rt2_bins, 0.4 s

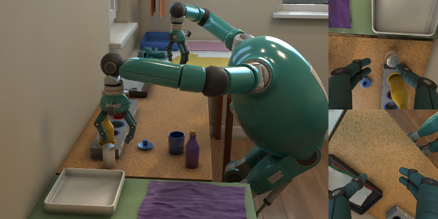R 413 -195 156, 0 0 -100, -75 66 0, 71, tips 0 -45 146, 12 43 147, -12 43 147. L 509 566 105, 0 -1 -100, 100 7 0, 55, tips 0 37 145, 12 -35 146, -12 -36 146. Base. Camera 189 1698 663, 14 -92 -37, -99 -15 0

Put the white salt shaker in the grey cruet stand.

0 128 128 128 128 128 128 111 128 128 128 128 128 128 128 128 128 144 131 125 128 128 128 144 128 128 128 128 128 128 128 128 128 128 128 128
